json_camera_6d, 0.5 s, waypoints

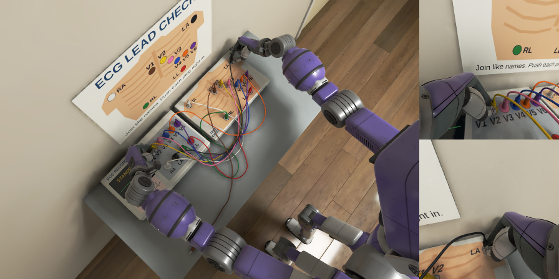R 92 -318 1141, -54 47 70, -35 -88 31, 0, tips 15 37 123, 16 56 125, 7 45 63, -10 43 56. L -207 33 1022, 36 -22 91, 80 57 -18, 0, tips 17 -36 124, 16 -55 126, 7 -45 63, -10 -43 56. Base. Camera 1054, -1 -29 -96
{"right": {"position": [0.092, -0.318, 1.141], "rotation": [-0.763, 0.080, -0.642, -0.355, -0.882, 0.311], "gripper": 0.000, "thumb": [0.015, 0.037, 0.123], "index": [0.016, 0.056, 0.125], "middle": [0.007, 0.045, 0.063], "ring": [-0.010, 0.043, 0.056]}, "left": {"position": [-0.207, 0.033, 1.022], "rotation": [0.477, -0.792, -0.381, 0.801, 0.570, -0.183], "gripper": 0.000, "thumb": [0.017, -0.036, 0.124], "index": [0.016, -0.055, 0.126], "middle": [0.007, -0.045, 0.063], "ring": [-0.010, -0.043, 0.056]}, "base": [0.000, 0.000, 0.000]}

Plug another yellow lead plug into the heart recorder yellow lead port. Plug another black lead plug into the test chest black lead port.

{"right": {"position": [0.094, -0.320, 1.140], "rotation": [-0.770, 0.080, -0.633, -0.356, -0.877, 0.323], "gripper": 0.002, "thumb": [0.015, 0.035, 0.124], "index": [0.016, 0.059, 0.125], "middle": [0.006, 0.045, 0.064], "ring": [-0.010, 0.043, 0.056]}, "left": {"position": [-0.207, 0.034, 1.020], "rotation": [0.475, -0.797, -0.373, 0.799, 0.568, -0.197], "gripper": 0.003, "thumb": [0.016, -0.033, 0.124], "index": [0.016, -0.058, 0.125], "middle": [0.007, -0.045, 0.063], "ring": [-0.010, -0.043, 0.056]}, "base": [0.000, 0.000, 0.000]}
